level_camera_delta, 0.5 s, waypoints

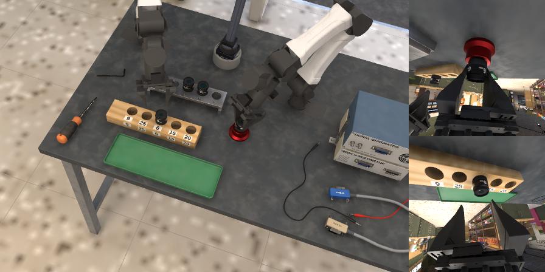R -66 1065 811, 9 83 -55, 99 0 17, 60. L 205 1126 787, -48 81 -33, 57 0 -82, 37. Camera 1181, 6 84 55, 100 -8 0

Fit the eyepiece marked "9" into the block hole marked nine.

R501501500500500500501 L503503502501500498523
